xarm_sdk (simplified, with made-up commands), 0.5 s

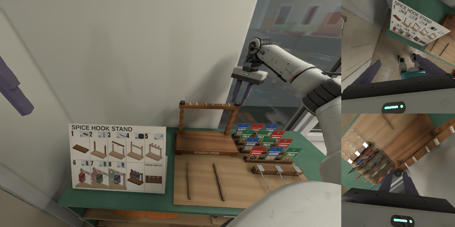R 446 -626 1062, 0 0 -100, 99 15 0, 35. L 414 151 1279, 0 0 -100, 0 -100 0, 128. Base. Head -30 36. Camera 146 -44 1386, 70 -41 -59, -50 -87 0
right.set_servo_cartesian([445.9, -625.7, 1062.0, 179.8, 0.2, 98.7])
right.set_gripper_position(233)
left.set_servo_cartesian([413.9, 150.6, 1278.8, 180.0, 0.0, 0.0])
left.set_gripper_position(850)
base.move(0.0, 0.0, 0.0)
head.move(-30.1, 36.0)

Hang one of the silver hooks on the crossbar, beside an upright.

right.set_servo_cartesian([435.2, -623.7, 1085.9, 180.0, 0.0, 97.7])
right.set_gripper_position(293)
base.move(-0.2, 0.0, 0.0)
head.move(-29.9, 36.0)
